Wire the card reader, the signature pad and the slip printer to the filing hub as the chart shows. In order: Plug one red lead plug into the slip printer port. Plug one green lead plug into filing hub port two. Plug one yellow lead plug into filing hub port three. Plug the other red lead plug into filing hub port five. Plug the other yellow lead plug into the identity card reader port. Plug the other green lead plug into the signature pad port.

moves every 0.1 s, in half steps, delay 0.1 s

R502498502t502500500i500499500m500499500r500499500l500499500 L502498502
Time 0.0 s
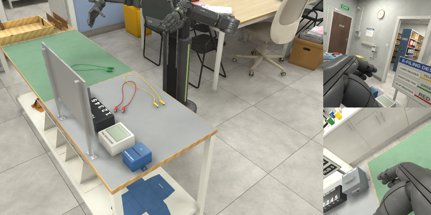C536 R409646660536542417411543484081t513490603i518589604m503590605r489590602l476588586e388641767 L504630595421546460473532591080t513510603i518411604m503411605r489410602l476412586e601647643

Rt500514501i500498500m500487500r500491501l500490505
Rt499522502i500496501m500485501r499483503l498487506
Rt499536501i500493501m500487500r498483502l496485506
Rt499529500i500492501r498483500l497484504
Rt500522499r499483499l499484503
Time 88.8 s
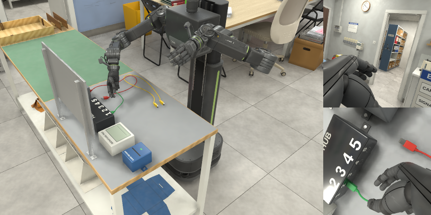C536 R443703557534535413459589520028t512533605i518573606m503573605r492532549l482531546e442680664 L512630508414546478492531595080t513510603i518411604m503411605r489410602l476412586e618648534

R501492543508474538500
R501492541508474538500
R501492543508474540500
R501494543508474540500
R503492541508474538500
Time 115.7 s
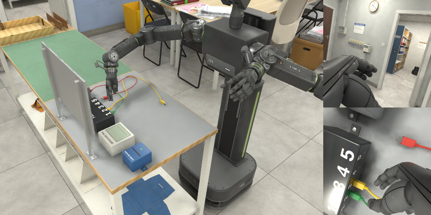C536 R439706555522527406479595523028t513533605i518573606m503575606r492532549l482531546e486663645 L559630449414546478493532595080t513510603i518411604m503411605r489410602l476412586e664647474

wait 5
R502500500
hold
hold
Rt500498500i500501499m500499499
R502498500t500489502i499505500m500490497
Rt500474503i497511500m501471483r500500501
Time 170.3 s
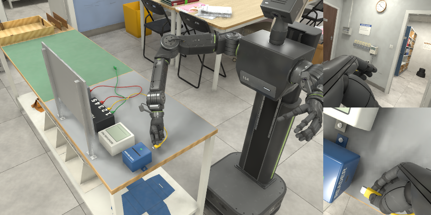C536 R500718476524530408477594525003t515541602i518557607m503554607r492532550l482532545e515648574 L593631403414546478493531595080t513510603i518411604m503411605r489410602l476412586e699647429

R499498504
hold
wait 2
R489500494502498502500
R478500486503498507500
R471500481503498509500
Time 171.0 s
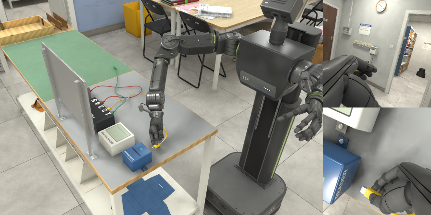C536 R499718476524531408476594525003t515541602i518557607m503554607r492532550l482532545e515649574 L593630403414546478493531595080t513510603i518411604m503411605r489410602l476412586e699647429

R471500481503498509500
R476500486
R486498489
R491498494
R491498494
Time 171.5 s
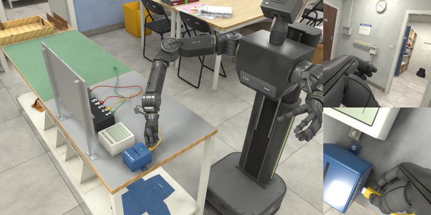C536 R494719472524533409472592526003t515541602i518557607m503554607r492532550l482532545e515651570 L593631403414546478493531595080t513510603i518411604m503411605r489410602l476412586e699647429

R491500494
R491498494
R491498492
R491498492
R493498493
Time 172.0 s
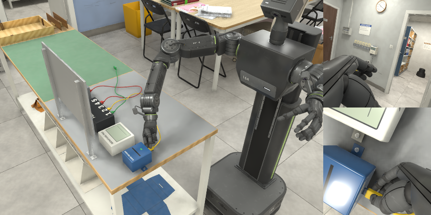C536 R492719471524533409472592526003t513541601i518557607m502555607r492532550l482532545e515652568 L594630403414546478493532595080t513510603i518411604m503411605r489410602l476412586e699647429

hold
R498496498
R500496498
R502496500
hold
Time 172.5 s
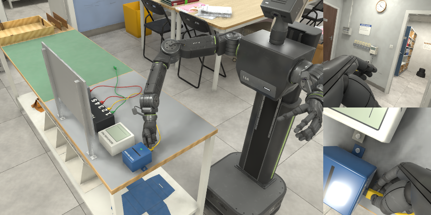C536 R492719471524533409472592526003t512541601i517557607m502556607r492532550l482532545e515652568 L593630403414546478493531595080t513510603i518411604m503411605r489410602l476412586e699647429

hold
hold
Rt500490503i500503500m500504500
Rt500480505i500505500m500507500
Rt500470505i500506500m500509500
Rt500485503m500504500
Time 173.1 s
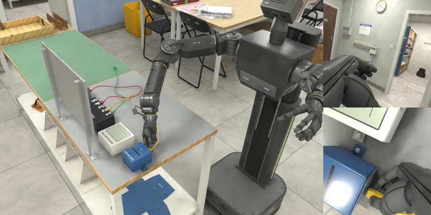C536 R492719471524533409472592526013t513534604i518560607m503558607r492532550l482532545e515652568 L593630403414546478493531595080t513510603i518411604m503411605r489410602l476412586e699647429

Rt500502500i500500499m500499500
Rt500512498m500497499
Rt500511498m501498499
Rt500507499
hold
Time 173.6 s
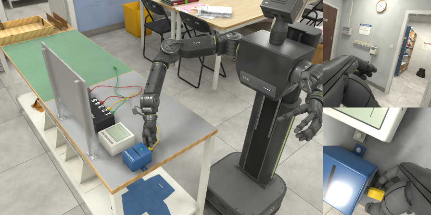C536 R492719470524533409472592526021t513527605i518562606m503561606r492532550l482532545e515652568 L593630403414546478493531595080t513510603i518411604m503411605r489410602l476412586e699647429

Rm500500499
hold
hold
Rt502515494i500490499m500495500
hold
Ri500490499
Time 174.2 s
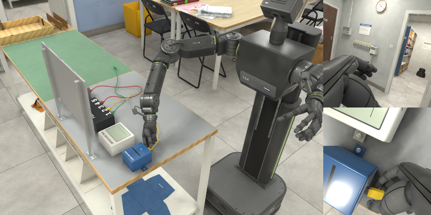C536 R492719470524533409472592526014t513533604i518560606m503560605r492532550l482532545e515652568 L593631403414546478493531595080t513510603i518411604m503411605r489410602l476412586e699647429

Rt502510495i500491499
Rt503515492m500498500
Rt503520489i500490499m500497499
Rt504523486i500489498m500496499
Rt504524484m500494498
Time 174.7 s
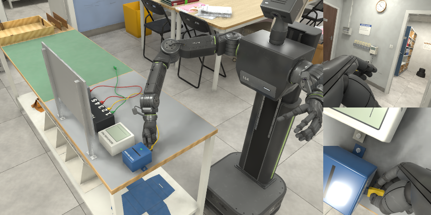C536 R492719471524533409472592526003t515542601i518559607m503557606r492532550l482532545e515652568 L593630403414546478493531595080t513510603i518411604m503411605r489410602l476412586e699647429

Rt504525483m500492497
hold
hold
R503498496
R505498493
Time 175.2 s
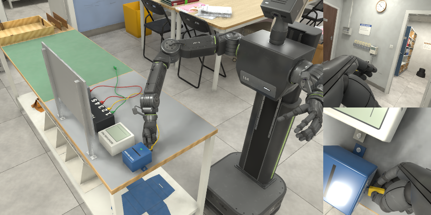C536 R492718470524533409472592526002t515545600i519560607m503559606r492532550l482532545e515652568 L594631403414546478492531595080t513510603i518411604m503411605r489410602l476412586e699647429

R504496488
R500498488
R496498489t501499499
R493498491t503498498
Rt505498498
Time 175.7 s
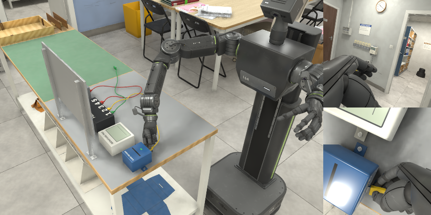C536 R492719469524533409472592527002t513546600i519561607m503560606r492532550l482532545e515652567 L593630403414546478493532595080t513510603i518411604m503411605r489410602l476412586e699647429

Rt506503497m501494498
R503496496t506509496
R504494499t504515495m500498499
hold
hold
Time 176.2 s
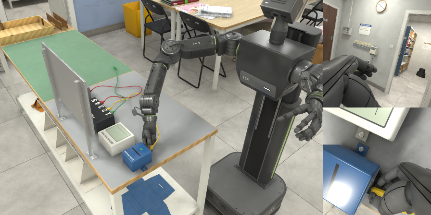C536 R492719469524533409472592527002t518541600i519557607m503555605r492532550l482532545e515652566 L593630403414546478493531595080t513510603i518411604m503411605r489410602l476412586e699647429

R502498498t495506497
Rt493509495
Rt492511493
Rt493514491
Rt496516489
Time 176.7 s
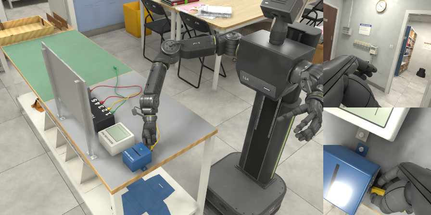C536 R492719469524533409472592526003t514543601i519559607m502558605r492532550l482532545e515652566 L593631403414546478493531595080t513510603i518411604m503411605r489410602l476412586e699647429

Rt498517489
hold
hold
Rt501488504i500501500m500503500
Rt502476507i500502500m500505500
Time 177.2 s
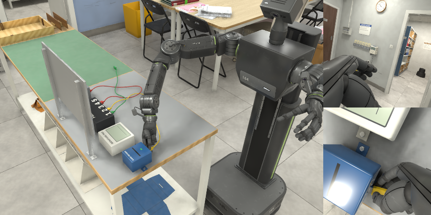C536 R492718469524533409472592526002t513545599i519560607m502560606r492532550l482532545e515652566 L593631403414546478493531595080t513510603i518411604m503411605r489410602l476412586e699648429

Rt503465507i500502500m500506500
Rt501482504m500502500
Rt499503499i500499500m500498500
Rt498515498i500497500
Rt498513498i500495500
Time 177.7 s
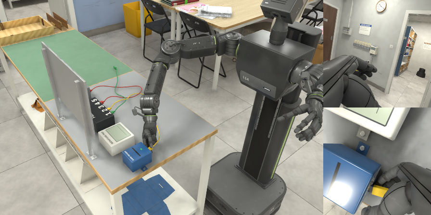C536 R492718468524533409472592526032t514519606i519563607m502564606r492532550l482532545e515652566 L593631403414546478492531595080t513510603i518411604m503411605r489410602l476412586e699647429

Rt499508499i500494500m500499500
Rt500504499i500494500
Rt500502499i499495499
Ri499497499
Ri499501499r499500499
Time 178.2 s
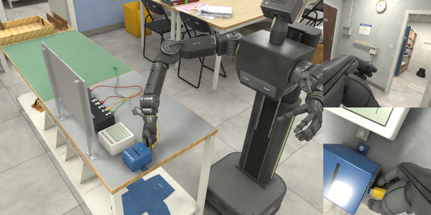C536 R492718469524533409472592526014t513533604i519558608m502562606r492532550l482532545e515652566 L593631403414546478493531595080t513510603i518411604m503411605r489410602l476412586e699647429

Rt500499500i500504500
Ri501504500
Ri501503500
Rt500499501i500503500m501501500
R502496502t500499501i499503499
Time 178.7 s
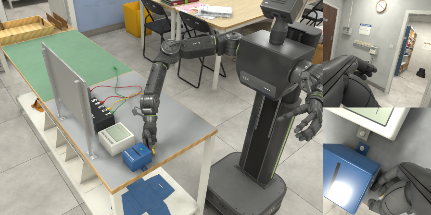C536 R492718468524533409472592526016t513533603i519561607m502562606r491532549l482532545e515652566 L593631403414546478493531595080t513510603i518411604m503411605r489410602l476412586e699647429

R503486505t500499501
R507470507m500500499
R509456518t500499500e495466517
R509446530i500501500
R509444542
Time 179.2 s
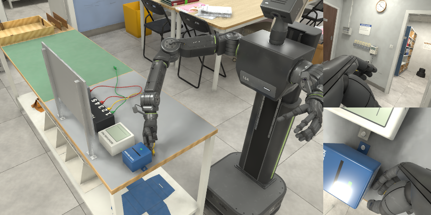C536 R493715469524533409472592526019t512531604i518563606m503563605r491532549l482532545e515649568 L593631403414546478493531595080t513510603i518411604m503411605r489410602l476412586e699647429

R508446552
R508454550
R507464542
R506478527
hold
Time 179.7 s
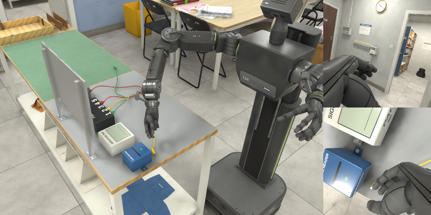C536 R494704478524533409472592526020t512531604i518564606m503563605r491532549l482532545e515642579 L593630403414546478493531595080t513510603i518411604m503411605r489410602l476412586e699648429

hold
hold
hold
Rt500502500i500509499m500510500
hold
Ri500507500
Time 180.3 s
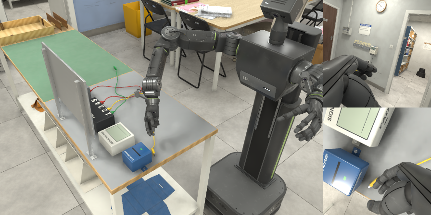C536 R494703480524533409472592526024t512532604i518569605m503568605r491532549l482532545e515641580 L593631403414546478493531595080t513510603i518411604m503411605r489410602l476412586e699647429

hold
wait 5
R502500500500498502500
R511506498503492507500
R523516494506478515500e498516488
R538528488510462526500e498528486
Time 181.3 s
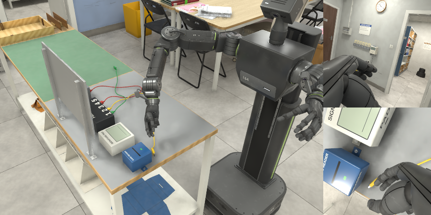C536 R495704480525534409471592526028t512533604i518573606m503573605r491532549l482532545e515641580 L593630403414546478493531595080t513510603i518411604m503411605r489410602l476412586e699647429

R551542484514448539500e497546479 Le498496500
R558548479516436551500e500560476 Le500496502
R559552475516426563500e503572472
R551548474516424574500e507584471
R537542472514426584500e512592474
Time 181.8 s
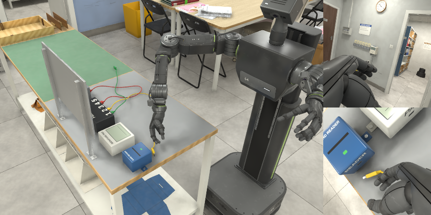C536 R505713476544552427438576517028t512533604i518573606m503573605r491532549l482532545e515650576 L593630403414546478493531595080t513510603i518411604m503411605r489410602l476412586e699647429

R521530471512434589500e519600483
R500514474509446591500e525600486
R483498481508460588500e530598491
R469486489506476584500e533592495
R462478500507488578500e535584500
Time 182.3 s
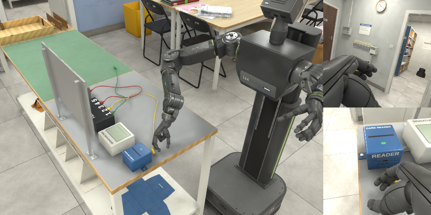C536 R508719471530583452404525484028t512533604i518573606m503573605r491532549l482532545e518669572 L593631403414546478493531595080t513510603i518411604m503411605r489410602l476412586e699647429

R458474509505498568500e532572501
R461474516505504554500e530560503
R469478517504506539500e524544502
R482486513502506525500e516528501
R490492509e508514499
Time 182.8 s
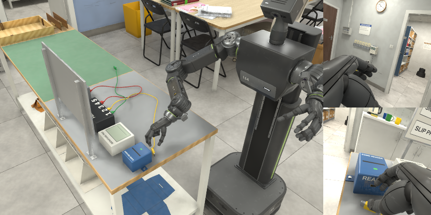C536 R499715473491590457404481480028t512533604i518573606m503573605r491532549l482532545e524684573 L593631403414546478493531595080t513510603i518411604m503411605r489410602l476412586e699647429

hold
hold
hold
R502518502
R501536504
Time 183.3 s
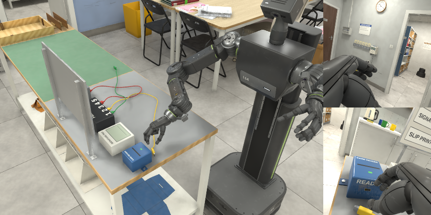C536 R498714473486589458405476481028t512533604i518573606m503573605r491532549l482532545e526685573 L593631403414546478493531595080t513510603i518411604m503411605r489410602l476412586e699647429

R501554504
R501558504500500500500
R502554502
R502542502
R502526502
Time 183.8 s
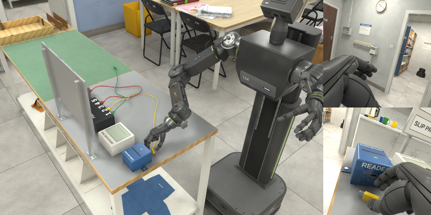C536 R498725474486590458405476481028t512533604i518573606m503573605r491532549l482532545e528689573 L593631403414546478493531595080t513510603i518411604m503411605r489410602l476412586e699647429

hold
hold
Rt499499501
Rt498500500
hold
Rt499500500i500488500m500488500
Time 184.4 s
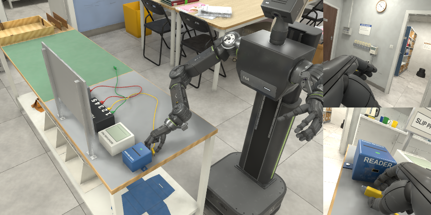C536 R498727474486590458405476481024t514536603i518573606m503573605r491532549l482532545e529691573 L594631403414546478492531595080t513510603i518411604m503411605r489410602l476412586e699647429

Rt501506498m500489501
Rt502515492i500488500m500489501
Rt502514493i500489500m500491500
Ri500490500m500489499
Rt502509495i500489499m501489499
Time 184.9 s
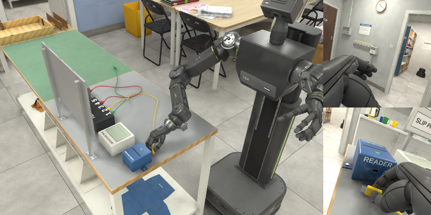C536 R498727474485589458405476481004t515545599i518561607m503562606r491532549l482532545e529691573 L593631403414546478493531595080t513510603i518411604m503411605r489410602l476412586e699647429

Rt502510494i500487498m501488498
Rm500490498
Rm500491498
hold
hold
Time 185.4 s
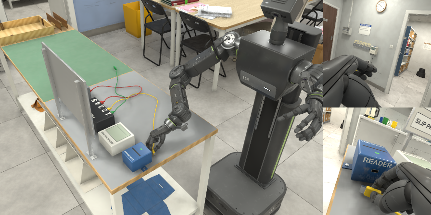C536 R498727474485589458405475481003t516544600i519559607m504560607r491532549l482532545e529691573 L593631403414546478493531595080t513510603i518411604m503411605r489410602l476412586e699647429

R502488502
R502470502499500496500e488484500
R502454502498502489500
R501448504495504483500m500492498
R503454505493504481500t500512493m500492498
R501468504495504483500m500491498
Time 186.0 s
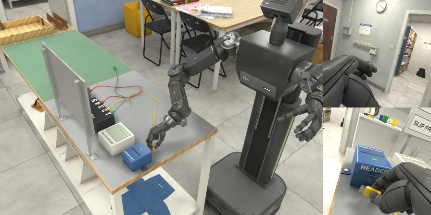C536 R498721474489590457404480483002t516543600i519559607m504557607r491532549l482532545e527688573 L593631403414546478493531595080t513510603i518411604m503411605r489410602l476412586e699647429

R501482504t499512493
Rt498513493m500491498
hold
hold
hold
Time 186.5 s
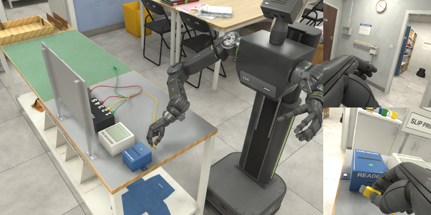C536 R498717474495589455402487485002t515543600i519558607m503557608r491532549l482532545e526686574 L593631403414546478493531595080t513510603i518411604m503411605r489410602l476412586e699647429

R502496502497502493500
R501492504494504485500
R501488506490506474500
R501484508489508468500
R501482508486510461500
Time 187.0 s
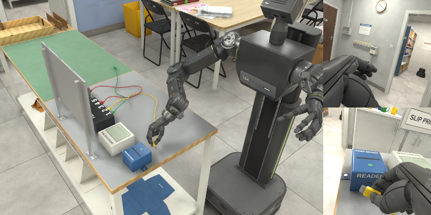C536 R499716474500588453401493487002t515543601i519558607m503557608r491532549l482532545e526686574 L593631403414546478493531595080t513510603i518411604m503411605r489410602l476412586e699647429

R503482509487510459500
R505482509485510457500
R505480509485510457500e494490509
R504482511485510457500
R504482511487512457500
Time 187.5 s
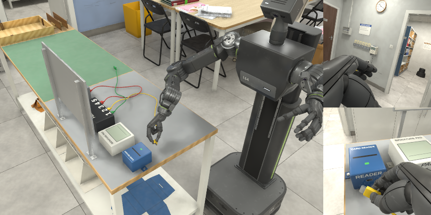C536 R500713475522580444403522493002t515543601i519558607m503557608r491532549l482532545e525685576 L593631403414546478493531595080t513510603i518411604m503411605r489410602l476412586e699647429

R504486511487514457500
R507486509487516457500
R507490509488518460500
R507492509490520460500e499496508
R508494512492524460500e494490511
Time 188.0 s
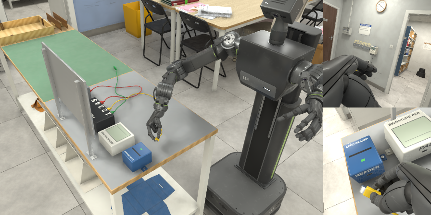C536 R501709477538565434413550499002t515543601i519558607m503557608r491532549l482532545e525685578 L593631403414546478493531595080t513510603i518411604m503411605r489410602l476412586e699647429

R508498512494526463500e494490511
R510500512496528463500e494490511
R511502510498530465500e494488509
R511504510498532465500e497490508
R511506510501534468500e497490508
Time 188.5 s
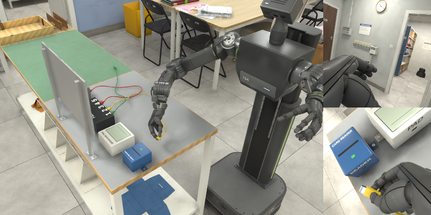C536 R503708478540551424431572512002t515543601i519558607m503557608r491532549l482532545e524683581 L593630403414546478493531595080t513510603i518411604m503411605r489410602l476412586e699647429

R510508512501534468500e495488507
R512510510503534468500e495492505
R512510510503534468500
R511512508505534470500
R498522500505532472500
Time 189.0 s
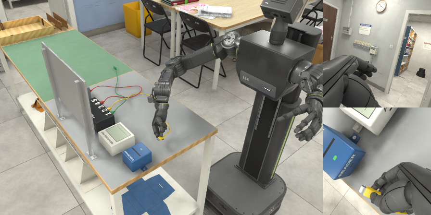C536 R505710480531543415455585527002t515543601i519558607m503557608r491532549l482532545e524682582 L593631403414546478493531595080t513510603i518411604m503411605r489410602l476412586e699647429

R486534489504530474500
R477540482501522482500
R475536482502512490500
R482524487501506496500
hold
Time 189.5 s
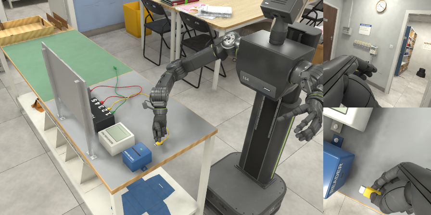C536 R502717477521541411475590536002t515543601i519558607m503557608r491532549l482532545e525685578 L593631403414546478492531595080t513510603i518411604m503411605r489410602l476412586e699647429

hold
R500500502
hold
hold
R487498492502498498500
R474498484505494495500
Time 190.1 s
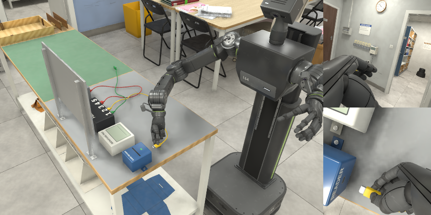C536 R501718476520541411476590536002t515543601i519558607m503557608r491532549l482532545e525685577 L593631403414546478493531595080t513510603i518411604m503411605r489410602l476412586e699647429

R465498478505492493500e488476451
R465498476505492493500e486468451
R472498483505496497500e490472464
R482498489e494482473
R489498494
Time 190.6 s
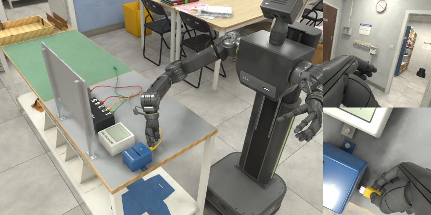C536 R495718472526543414478590538002t515543601i519558607m503557608r491532549l482532545e523681568 L593631403414546478492531595080t513510603i518411604m503411605r489410602l476412586e699647429

R491498494
R491498494
R491498494
R491498492
R491498492
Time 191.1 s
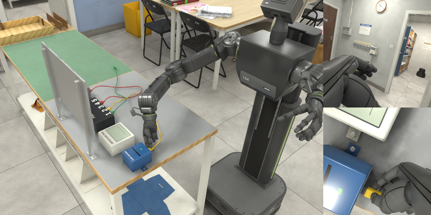C536 R493718471526544414478589539002t514543600i518558607m503557608r491532549l482532545e523679566 L594630403414546478492531595080t513510603i518411604m503411605r489410602l476412586e699647429

hold
hold
R498498498
R502498498
R502498500
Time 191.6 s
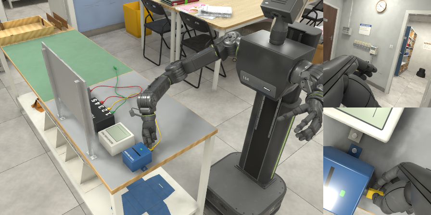C536 R492718470526544414479589539002t512544600i518559607m503558608r491532549l482532545e523679564 L593630403414546478493531595080t513510603i518411604m503411605r489410602l476412586e699647429

hold
hold
hold
R503496496
R503494494
R501494492
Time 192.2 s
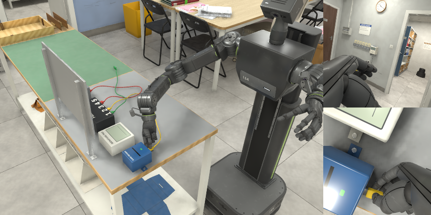C536 R492718470526544414478589539002t512544600i518559607m503558608r491532549l482532545e523679565 L593630403414546478493531595080t513510603i518411604m503411605r489410602l476412586e699647429

R497494491
R495496493
R493496495
R493496495
R495496493
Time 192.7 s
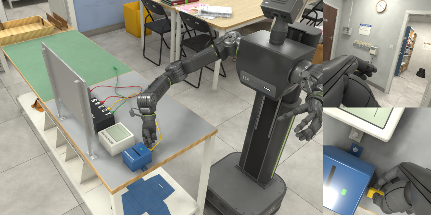C536 R492718470526544414479589540002t511545599i518559607m503558608r491532549l482532545e523679564 L594630403414546478493532595080t513510603i518411604m503411605r489410602l476412586e699647429

R499496496
R502496498
hold
hold
hold
